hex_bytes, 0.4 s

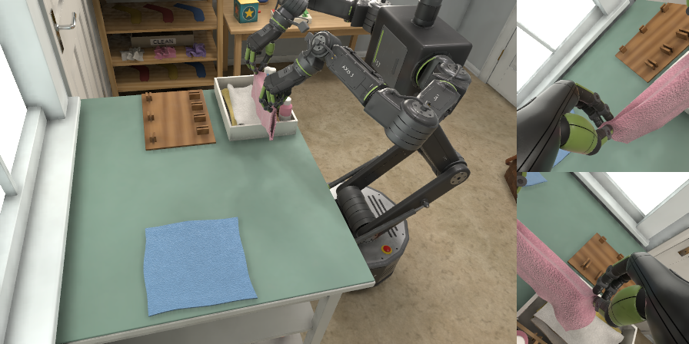R 49 658 1139, -2 100 -1, -92 -2 -40, 0, tips 16 42 122, 23 59 125, 5 55 124, -10 43 56, -22 42 51. L 94 657 937, -2 100 0, 100 2 7, 2, tips 17 -42 122, 24 -59 125, 6 -59 125, -10 -43 56, -22 -42 51. Base. Camera 1682, 5 70 71, 100 -7 0

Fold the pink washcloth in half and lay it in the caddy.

7F47FE801800800800FFF80080080080080080080080080080080080080080080080C7FE7FF800800800FFF80080080080080080080080080080080080080080080080A343801
